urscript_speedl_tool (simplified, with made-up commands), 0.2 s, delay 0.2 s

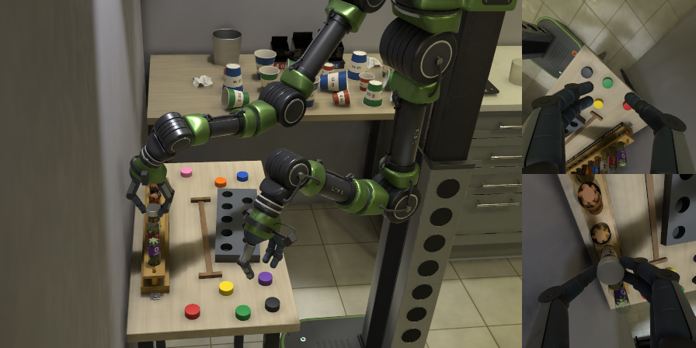R -235 947 1278, 4 100 0, 100 -4 -5, 28, tips 0 -22 145, 12 23 146, -12 22 146. L 40 915 1036, 1 100 1, -69 1 -72, 44, tips 0 31 145, 12 -30 147, -12 -30 147. Base. Camera 1984, 2 54 84, 100 -4 0

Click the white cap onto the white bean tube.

right: speedl(in_tool([0.003, -0.003, 0.019, 0.00, 0.00, 0.00]), a=5)
right: rq_move(229)
right: set_thumb([0.000, 0.000, 0.000])
right: set_index([0.000, 0.000, 0.000])
right: set_middle([0.000, 0.000, 0.000])
left: speedl(in_tool([0.000, 0.000, 0.000, 0.00, 0.00, 0.00]), a=5)
left: rq_move(166)
left: set_thumb([0.000, 0.000, 0.000])
left: set_index([0.000, 0.000, 0.000])
left: set_middle([0.000, 0.000, 0.000])
set_base([0.000, 0.000, 0.00])
